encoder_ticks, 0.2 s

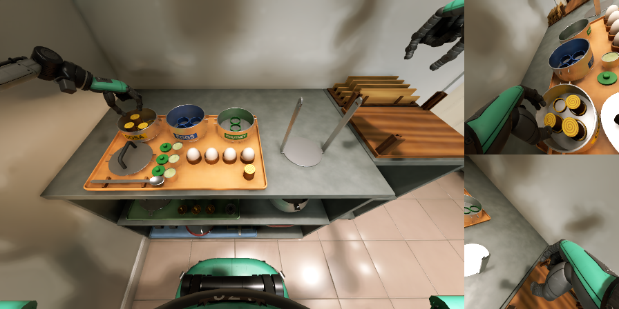R joints 105 73 -66 80 91 -82 -7, 557 -447 1099, 0 0 -100, 97 26 0, 29, tips 15 16 124, 15 77 125, 6 43 74, -10 40 66, -22 39 59. L joints 101 51 -102 48 136 -61 -68, 652 382 886, 5 -5 -100, -62 78 -7, 40, tips 14 -19 124, 24 -75 125, 6 -75 125, -10 -40 65, -22 -40 58. Torso joints 204. Base. Head 0 42. Camera 157 0 1244, 62 0 -79, 0 -100 0
3239,2880,1300,2964,3087,1116,1963,29,15,16,124,15,77,125,6,43,74,-10,40,66,-22,39,59,3196,2629,885,2590,3594,1351,1273,40,14,-19,124,24,-75,125,6,-75,125,-10,-40,65,-22,-40,58,204,0,0,2048,2047,2525

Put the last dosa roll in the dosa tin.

3237,2881,1299,2965,3088,1117,1963,29,15,16,124,15,77,125,6,43,75,-10,40,66,-21,39,59,3259,2701,845,2769,3534,1427,1414,44,15,-17,124,24,-77,125,6,-77,125,-10,-40,66,-21,-39,60,205,0,0,2048,2047,2525
